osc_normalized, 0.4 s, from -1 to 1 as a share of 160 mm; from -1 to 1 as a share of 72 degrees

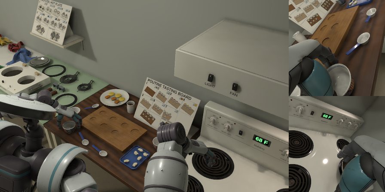R 341 -639 327, -1 0 -100, 63 -78 0, 119, tips 21 -14 152, 30 130 154, 6 130 155. L 567 233 48, 0 0 -100, -50 87 0, 102, tips 21 4 153, 33 -119 154, 9 -119 154. Camera -456 -780 1248, 74 34 -58, 41 -91 -1

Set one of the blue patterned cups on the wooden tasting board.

[0.000, 0.000, 0.000, 0.000, 0.000, 0.000, -1.00, 0.000, 0.000, 0.000, 0.000, 0.000, 0.000, 0.000, 0.000, 0.000, 0.000, 0.000, 0.000, 0.000, 0.000, 0.000, -0.47, 0.000, -0.055, 0.001, 0.000, 0.056, 0.000, 0.000, 0.044, 0.000]
